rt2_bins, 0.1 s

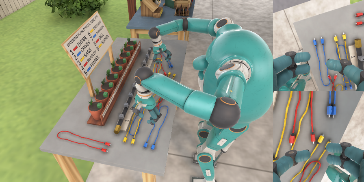R 395 -234 110, -24 -12 -96, -87 -41 27, 26, tips 0 -22 130, 12 21 131, -12 21 131. L 369 417 232, 2 1 -100, 94 -34 2, 26, tips 0 22 129, 12 -21 130, -12 -21 130. Base. Camera 193 1022 933, 25 -72 -65, -96 -25 -8

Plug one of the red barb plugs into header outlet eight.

0 128 128 128 128 128 128 200 128 128 128 128 128 128 128 128 128 128 128 128 128 128 128 202 128 128 128 128 128 128 128 128 128 128 126 128
